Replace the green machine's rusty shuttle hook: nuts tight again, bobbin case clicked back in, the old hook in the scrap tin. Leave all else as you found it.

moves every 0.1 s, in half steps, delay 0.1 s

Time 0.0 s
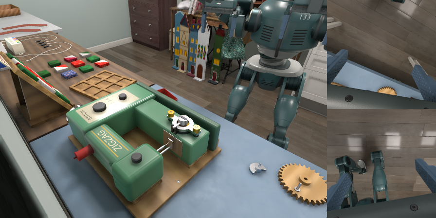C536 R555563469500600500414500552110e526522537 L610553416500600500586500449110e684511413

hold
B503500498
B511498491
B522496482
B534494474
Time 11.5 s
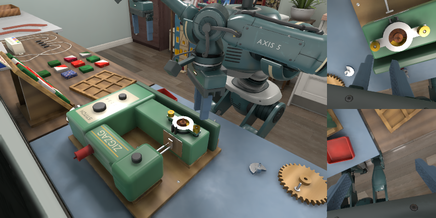C536 R478563464500600500446500584110e483522538 L522581352500600500481500598030e592543332

hold
hold
hold
hold
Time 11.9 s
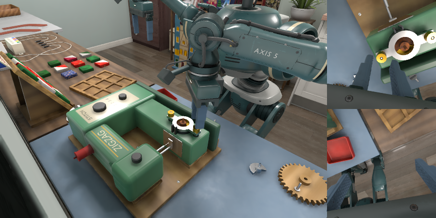C536 R478563464500600500446500584110e483522538 L521583350500600500487500599030e592543332

L498514499
L498528499
L500530500
L500520500
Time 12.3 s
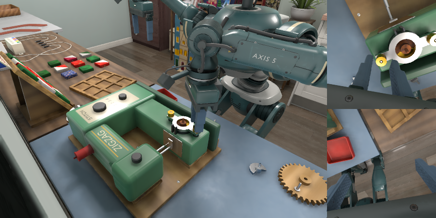C536 R478563464500600500446500584110e483522538 L521587350500600500487500599030e592545331

L500514500
L500508500
hold
hold
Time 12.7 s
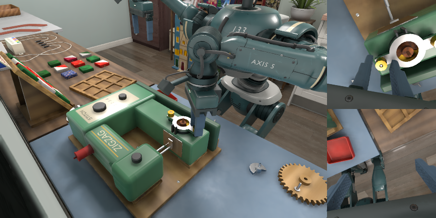C536 R478563464500600500446500584110e483522538 L521589350500600500487500599030e592546331

L500500500500500500470
hold
hold
hold
hold
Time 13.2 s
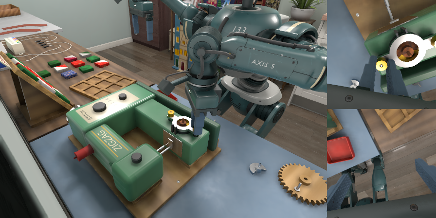C536 R478563464500600500446500584110e483522538 L521589350500600499487501599018e592546331

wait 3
L500500500502454501500e503492502
L500500500502408501500
L500500500502386501500
L500500500502386501500e502492501
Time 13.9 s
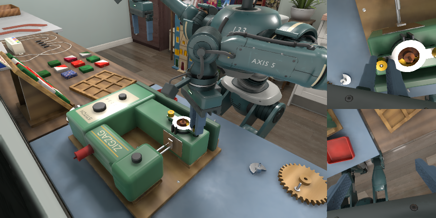C536 R478563464500600500446500584110e483522538 L521589350500600500448500585018e592545331

L500500500502384501500
L499500502499384502500
L499500502499384502500e503490502
L499500502499384502500
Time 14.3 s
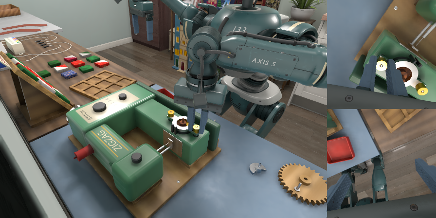C536 R478563464500600500446500584110e483522538 L521589350501600500402501519018e592543332

L499500502499384502500
L499500502499386502500e503490502
L499500502499384502500
L499500502499384502500
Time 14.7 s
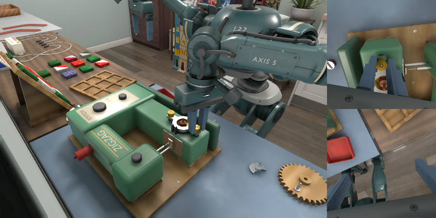C536 R478563464500600500446500584110e483522538 L521589350501600500420501440018e593541332

L499500502499384502500e505488503
L500500500499386502500
L500500500497384501500
L500500500497384501500e500486504
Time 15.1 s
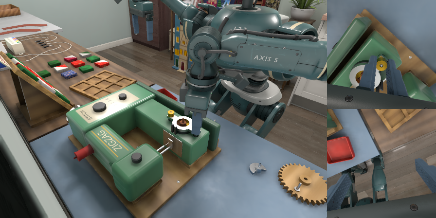C536 R478563464500600500446500584110e483522538 L521589350500600501491501400018e593539333

L498500499497384501500
L498500499497384501500
L498500499497384501500
L500500500498384499500e502484505
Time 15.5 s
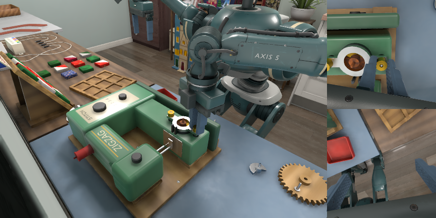C536 R478563464500600500446500584110e483522538 L521589350500600501567501426018e594537333

L500500500498384499500
L500500500498384499500
L500500500498384499500e500486504
L500500500498384499500
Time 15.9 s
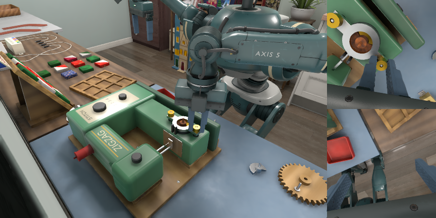C536 R478563464500600500446500584110e483522538 L521589350500600501599500490018e594535334

L501500498498384499500
L501500498500392500500e501484507
L501500498500430500500
hold
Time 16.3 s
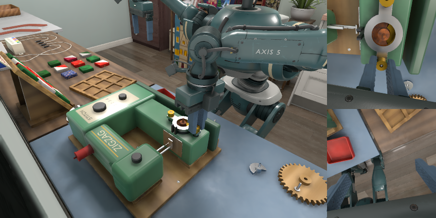C536 R478563464500600500446500584110e483522538 L521589350500600500576500565018e594532335

hold
hold
L501500498500546500510
L501500498498592499500
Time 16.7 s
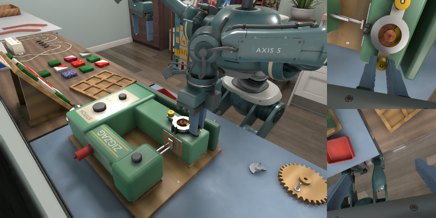C536 R478563464500600500446500584110e483522538 L521589350500600500569500572018e594532335

L500500500498614499500
L499500502500616500500e497510496
L500500500501616498500
L500500500501616498500
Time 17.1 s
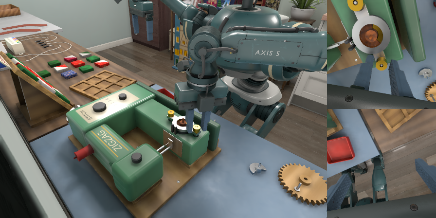C536 R478563464500600500446500584110e483522538 L521589350500600500600500500028e594535334

L500500500500616500500e499508497
L500500500500616500500
L500500500500616500500
L500502500500616500500
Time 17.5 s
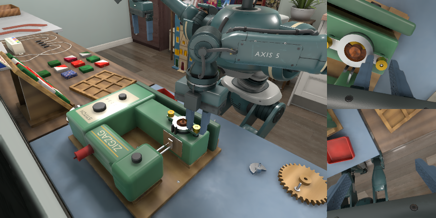C536 R478563464500600500446500584110e483522538 L521589350500600500567500426028e594538333

L500500500500614500500e499508497
L500500500500614500500
L500500500498616499500
L500500500498616499500e497508498
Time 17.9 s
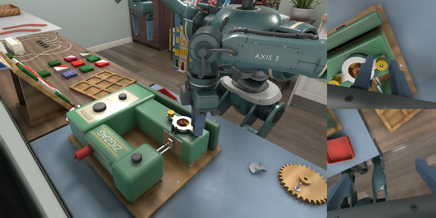C536 R478563464500600500446500584110e483522538 L521589350500600500501500400028e594539333

L500500500501616498500
L500500500501616498500
L500502500500614500500e498508499
L500500500500616500500
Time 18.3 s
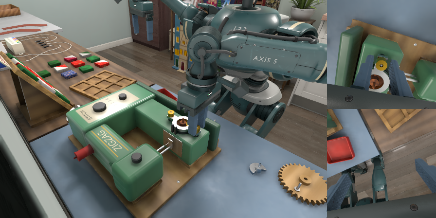C536 R478563464500600500446500584110e483522538 L521589350500600500420500440028e593542332

L500498500500616500500
L500500500500616500500e498504499
L500500500500616500500
L499500502500616500500
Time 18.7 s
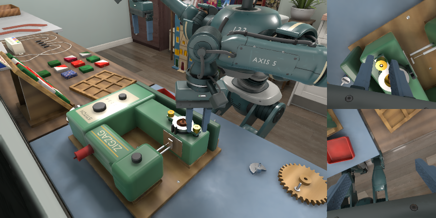C536 R478563464500600500446500584110e483522538 L521589350500600500402500519028e593543332

L500502500500616500500
L500500500500600500473e501506498
L500500500500524500500
L500500500500440500500
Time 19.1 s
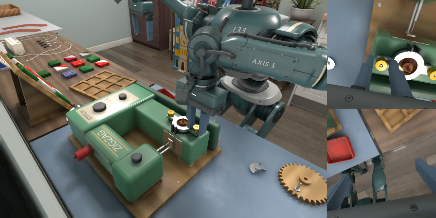C536 R478563464500600500446500584110e483522538 L521589350500600500439500579019e592545331

L500500500500394500500e503490502
L500500500500384500500
L500500500500384500500
L500500500499384502500e503490502
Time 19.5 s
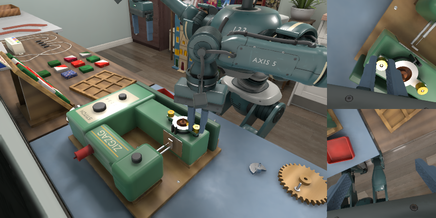C536 R478563464500600500446500584110e483522538 L521589350500600500404500529017e593543332

L500500500499384502500
L500500500500384500500
L500500500499384502500e501490503
L500500500499384502500
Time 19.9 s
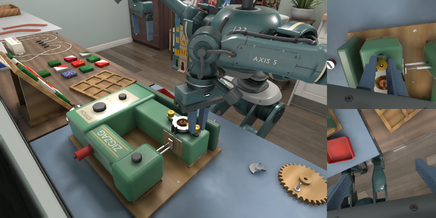C536 R478563464500600500446500584110e483522538 L521589350500600500420500440017e593541332

L500500500500384500500
L500500500500384500500e503486504
L500500500499384502500
L500500500498384499500
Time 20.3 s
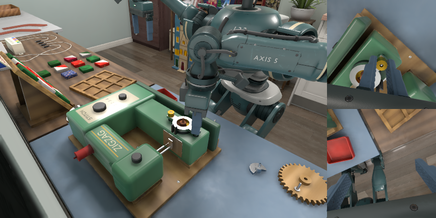C536 R478563464500600500446500584110e483522538 L521589350500600501491501400017e593539333

L500500500500384500500e501490503
L500500500500384500500
L500500500498384499500
L500500500500384500500e502486505
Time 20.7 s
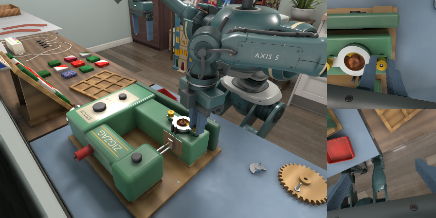C536 R478563464500600500446500584110e483522538 L521589350500600501559500420017e594538333

L500500500500384500500
L500500500498384499500
L500500500500384500500e500486504
L500500500500386500500
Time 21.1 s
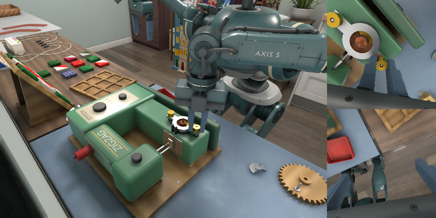C536 R478563464500600500446500584110e483522538 L521589350500600500600500500017e594534334

L500500500500386500500
L500500500500392500500e499486506
L500500500500430500500
L500500500500472500500
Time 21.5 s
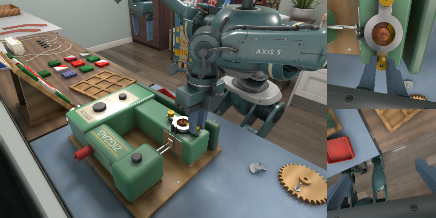C536 R478563464500600500446500584110e483522538 L521589350500600500571500570017e594532335

hold
hold
L500500500498546499510
L500500500498592499500
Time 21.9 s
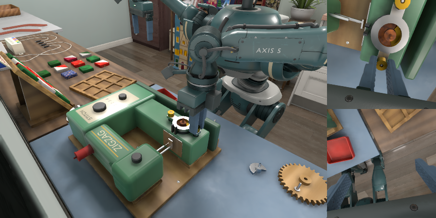C536 R478563464500600500446500584110e483522538 L521589350500600500569500572019e594532335

L500500500500614500500e500512496
L500500500500614500500
L500500500500616500500
L500500500501616498500e497512496
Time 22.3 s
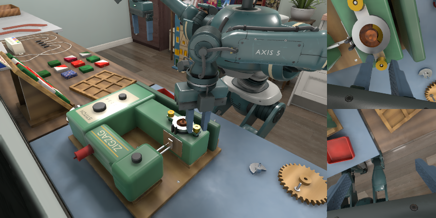C536 R478563464500600500446500584110e483522538 L521589350500600500600500500027e594535334

L500500500501616498500
L500500500500616500500
L500502500500614500500e499508497
L500500500500616500500
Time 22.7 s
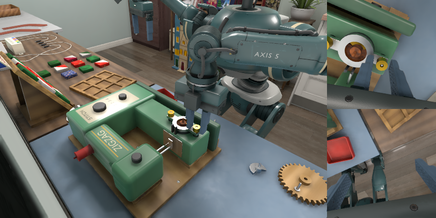C536 R478563464500600500446500584110e483522538 L521589350500600500567500426027e594538333

L500498500500616500500
L500500500500616500500e497512496
L500502500498616499500
L500500500498616499500e497506498
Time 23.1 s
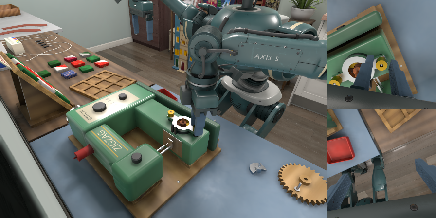C536 R478563464500600500446500584110e483522538 L521589350500600500491500400027e593540332

L500500500500616500500
L500500500500614500500
L500500500500614500500e498506499
L500500500500616500500
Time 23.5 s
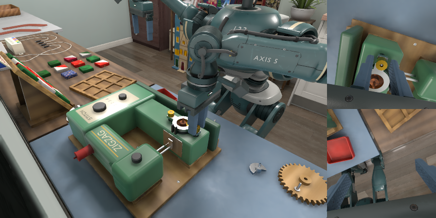C536 R478563464500600500446500584110e483522538 L521589350500600500420500440027e593542332

L500500500500616500500
L500502500498616499500e498506499
L500500500498616499500
L499498502500616500500
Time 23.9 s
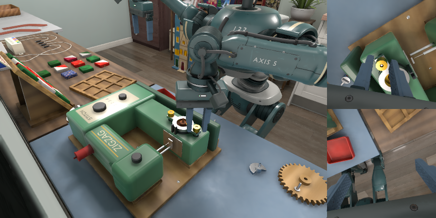C536 R478563464500600500446500584110e483522538 L521589350500600500400500508027e593543332

L500500500501616498500
L501500498500600500473e498504499
L500500500500524500500
L500500500500438500500
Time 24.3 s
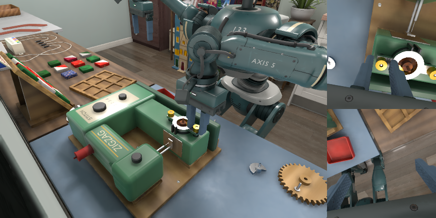C536 R478563464500600500446500584110e483522538 L521589350500600500439500579020e592545331

L500500500500394500500e501490503
L500500500500384500500
L500500500500384500500
L500498500500384500500e503490502
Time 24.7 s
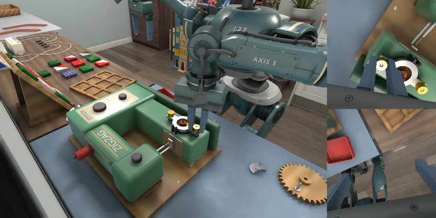C536 R478563464500600500446500584110e483522538 L521589350500600500402500518017e593543332

L500498500499384502500
L500498500499384502500
L500498500499384502500e503490502
L500498500499384502500
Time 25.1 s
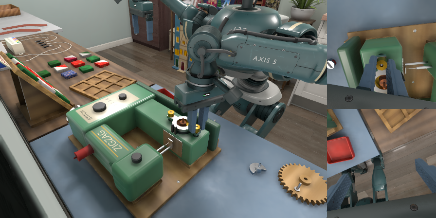C536 R478563464500600500446500584110e483522538 L521589350500600500420500440017e593541332

L500498500499384502500e503486504
L500496500499386502500
L500496500499384502500
L500496500499384502500e503486504
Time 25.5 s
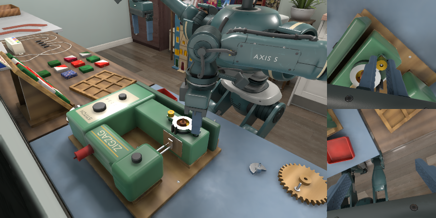C536 R478563464500600500446500584110e483522538 L521589350500600500480501402017e593540333

L500496500499384502500
L500496500497384501500
L500496500497384501500e502484505
L500496500499384502500
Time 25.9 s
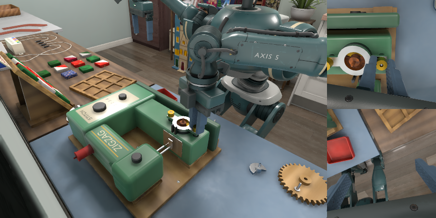C536 R478563464500600500446500584110e483522538 L521589350500600501567500426017e594537333

L500494500500384500500
L500494500500386500500e502484505
L500494500498386499500
L500494500498384499500
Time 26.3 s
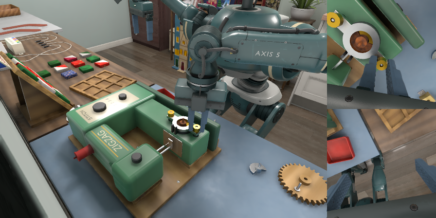C536 R478563464500600500446500584110e483522538 L521589350500600501599500490017e594535334

L500494500500384500500
L500494500498392499500e501482507
L500494500498430499500
hold
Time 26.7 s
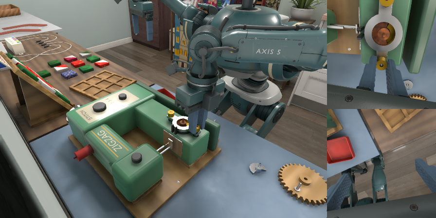C536 R478563464500600500446500584110e483522538 L521589350500600500576500565017e594532335

hold
hold
L500494500500546500510
L500494500500592500500
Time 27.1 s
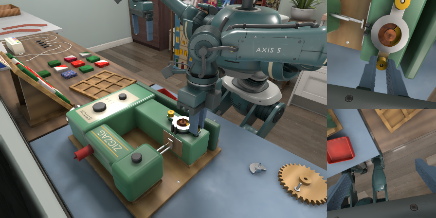C536 R478563464500600500446500584110e483522538 L521589350500600500569500572018e594532335

L502498501498614499500e497510496
L500504500499616497500
L500502500499616497500
L500502500501616498500e500512496
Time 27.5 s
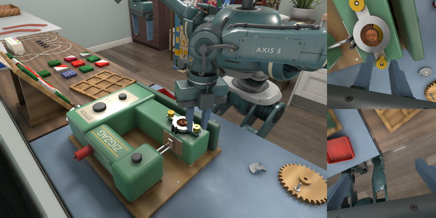C536 R478563464500600500446500584110e483522538 L521588350500600500600500500027e593535334

L502502501500616500500
L502502501500614500500
L500502500500614500500e499510497
L498502499501616498500
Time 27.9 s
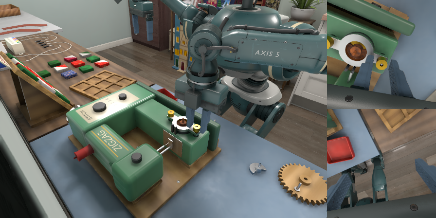C536 R478563464500600500446500584110e483522538 L521588350500600500568500426027e594537333

L500500500500616500500
L500500500500616500500e499508497
L501500498500616500500
L500500500498616499500
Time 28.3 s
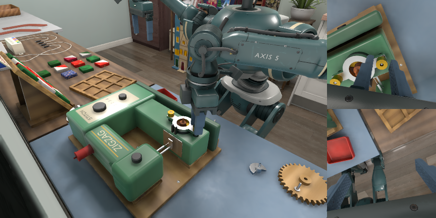C536 R478563464500600500446500584110e483522538 L521588350500600500491500400027e593539333

L500502500498616499500e497508498
L499502502500616500500
L500500500500616500500
L500500500500616500500e497510498
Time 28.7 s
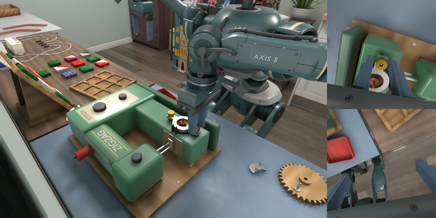C536 R478563464500600500446500584110e483522538 L521589350500600500420500440027e593542332

L500502500500616500500
L500502500500614500500e498504499
L500502500498614499500
L500500500500616500500
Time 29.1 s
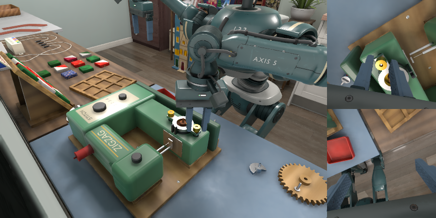C536 R478563464500600500446500584110e483522538 L521589350500600500402500518027e593543332

L500500500500616500500
L501500498500600500473e500502500
L500500500500524500500
L499498502500440500500
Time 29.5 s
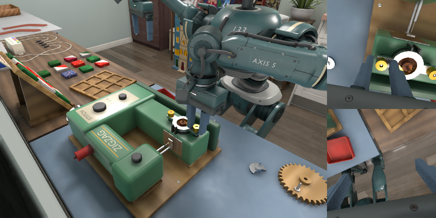C536 R478563464500600500446500584110e483522538 L521589350500600500439500579020e593544331

L500498500500394500500
L500498500500386500500e501490503
L500498500500384500500
L500498500500384500500
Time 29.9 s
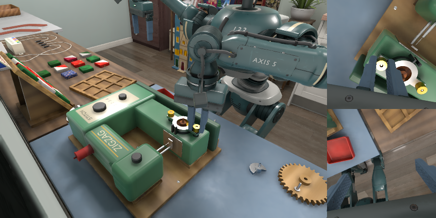C536 R478563464500600500446500584110e483522538 L521589350500600500402500519018e593543332

L500498500500384500500e501488503
L500498500500384500500
L500496500500384500500
L500496500500384500500e501488503
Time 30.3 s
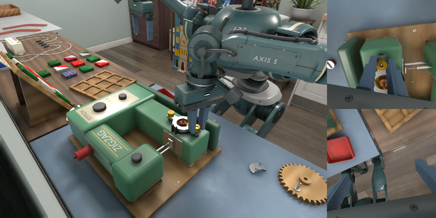C536 R478563464500600500446500584110e483522538 L521589350500600500420500440018e593541332

L500500500500386500500
L500500500500384500500
L500500500500384500500e503488504
L500498500500384500500
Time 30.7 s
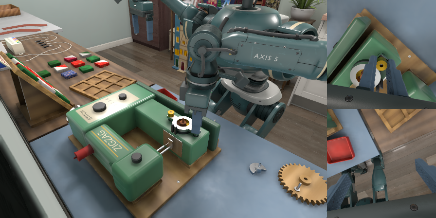C536 R478563464500600500446500584110e483522538 L521588350500600500481500402018e593540332

L500498500500384500500
L500500500500386500500e503488504
L500500500500384500500
L500498500499384502500
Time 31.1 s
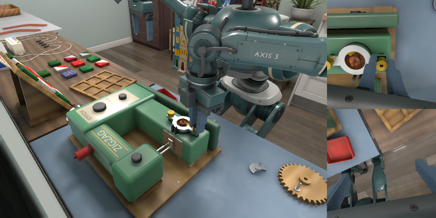C536 R478563464500600500446500584110e483522538 L521588350500600500567500426018e593537334

L500498500499384502500e503486504
L500498500500384500500
L500498500500384500500
L500500500500384500500e502486505
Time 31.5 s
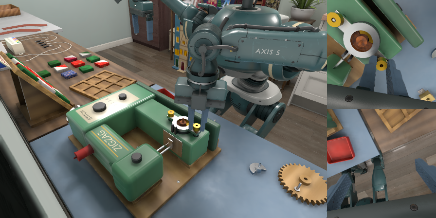C536 R478563464500600500446500584110e483522538 L521588350500600500600500500018e594534334

L500500500499384502500
L500498500499392502500
L500498500500432500500
L500500500500472500500
